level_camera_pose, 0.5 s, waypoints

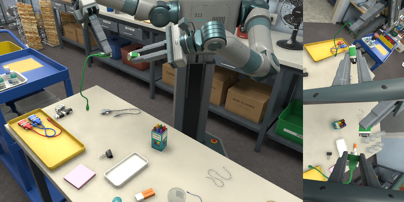R -149 310 784, 43 77 -47, 29 -61 -74, 30. L -53 327 780, -91 35 22, -4 -61 79, 15. Camera 680, 0 54 84, 100 0 0
R463578446543577453529439426030 L487582445409535522496439579015

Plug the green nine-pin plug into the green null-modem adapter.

R471578441545575452537435433001 L483582445409535522488427567000
